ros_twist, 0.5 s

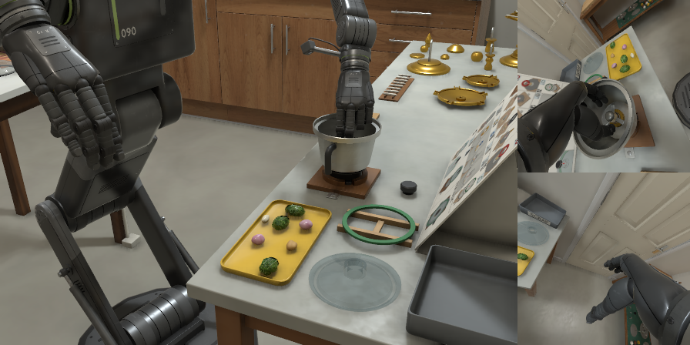R 424 -379 320, 0 0 -100, 100 0 0, 96, tips 15 -12 123, 21 106 124, 4 106 125, -13 107 122, -28 104 102. L 407 238 108, 1 0 -100, -53 85 -1, 46, tips 15 -17 125, 23 -77 126, 6 -78 126, -10 -40 66, -21 -39 60. Base. Camera 991 -700 584, -59 67 -46, 76 65 -3

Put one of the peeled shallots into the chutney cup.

right_twist: {linear: {x: -0.001, y: 0.000, z: 0.000}, angular: {x: 0.00, y: 0.00, z: 0.00}}
right_gripper: {position: 0.096}
right_thumb: {thumb_x: 0.000, thumb_y: 0.000, thumb_z: 0.000}
right_index: {index_x: 0.000, index_y: 0.000, index_z: 0.000}
right_middle: {middle_x: 0.000, middle_y: 0.000, middle_z: 0.000}
right_ring: {ring_x: 0.000, ring_y: 0.000, ring_z: 0.000}
right_little: {little_x: 0.000, little_y: 0.000, little_z: 0.000}
left_twist: {linear: {x: 0.030, y: -0.118, z: 0.127}, angular: {x: 0.00, y: 0.01, z: -0.01}}
left_gripper: {position: 0.059}
left_thumb: {thumb_x: 0.000, thumb_y: 0.000, thumb_z: 0.000}
left_index: {index_x: 0.000, index_y: 0.000, index_z: 0.000}
left_middle: {middle_x: 0.000, middle_y: 0.000, middle_z: 0.000}
left_ring: {ring_x: 0.000, ring_y: 0.000, ring_z: 0.000}
left_little: {little_x: 0.000, little_y: 0.000, little_z: 0.000}
cmd_vel: {linear: {x: 0.000, y: 0.000}, angular: {z: 0.000}}
